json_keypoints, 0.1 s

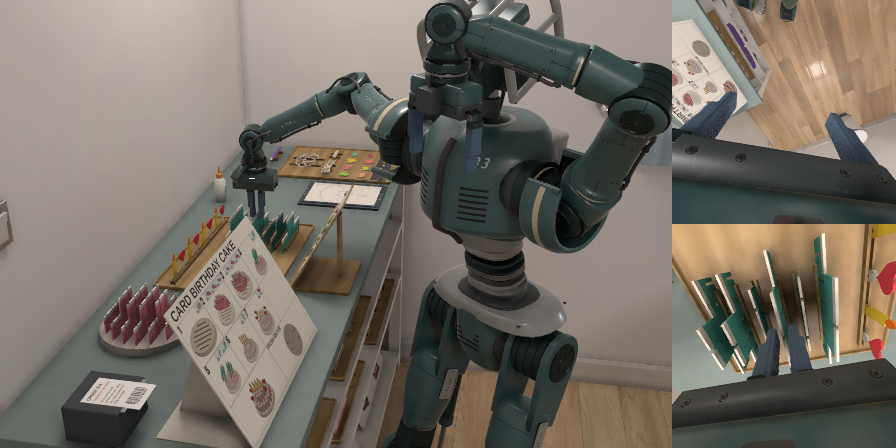R 106 -720 82, -1 0 -100, 63 -78 -1, 13. L 314 161 540, 0 0 -100, 0 100 0, 110. Base. Camera 1218 1054 1001, -56 -72 -42, -79 62 -1
{"right": {"points": [107.7, -720.2, 202.0, 96.1, -707.4, 82.1, 116.8, -733.0, 81.9]}, "left": {"points": [313.7, 161.2, 660.0, 313.7, 226.0, 539.9, 313.9, 96.0, 540.1]}, "base": [0.0, 0.0, 0.000]}

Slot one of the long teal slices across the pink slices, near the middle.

{"right": {"points": [105.8, -719.3, 191.8, 95.3, -706.6, 71.9, 116.0, -732.2, 71.8]}, "left": {"points": [313.8, 161.2, 659.7, 313.8, 226.0, 539.7, 313.9, 96.0, 539.8]}, "base": [0.0, 0.1, 0.000]}
